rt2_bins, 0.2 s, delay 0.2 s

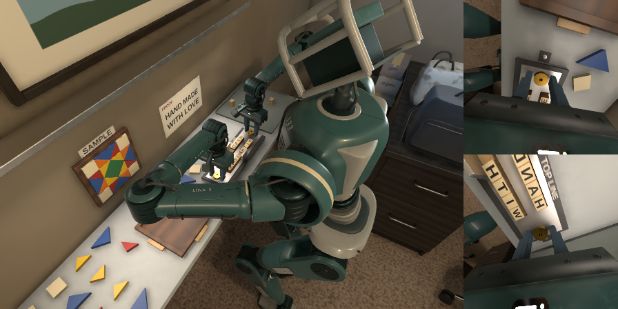R 337 -179 43, 1 0 -100, 98 -18 1, 35. L 336 85 43, 1 1 -100, 100 1 1, 34. Base. Camera -19 585 802, 35 -59 -73, -87 -50 -1

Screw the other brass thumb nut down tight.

0 128 128 129 127 129 215 173 128 128 128 128 129 215 175 128 128 128
